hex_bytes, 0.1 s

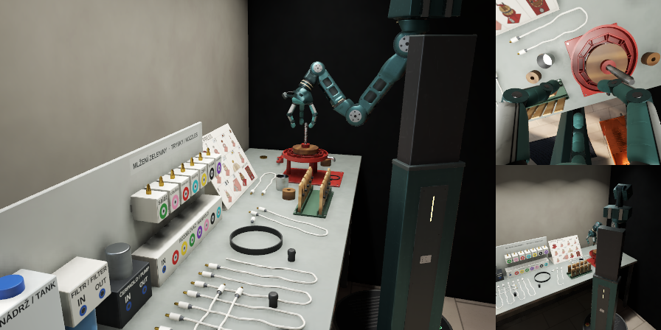R 241 354 1824, 1 100 3, 91 -2 41, 70, tips 0 -43 153, 38 22 153, -37 22 152. Base. Camera 637, 0 29 96, 100 1 0

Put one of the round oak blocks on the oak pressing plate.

76670E8D67F5800642869800800800800800800800800800800800800
